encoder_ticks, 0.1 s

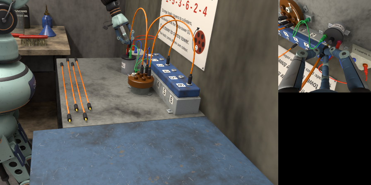R joints -28 36 90 -45 48 -17, 585 168 175, 38 -36 -85, 31 92 -24, 8, tips 0 -14 146, 7 3 143, -11 10 146. Torso joints 322. Base. Camera 192 -1217 552, 30 86 -42, 95 -29 8
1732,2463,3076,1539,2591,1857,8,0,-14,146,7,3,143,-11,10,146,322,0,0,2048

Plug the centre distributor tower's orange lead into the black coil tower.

1732,2463,3077,1539,2591,1856,0,0,-6,142,3,2,141,-1,1,140,322,0,0,2048
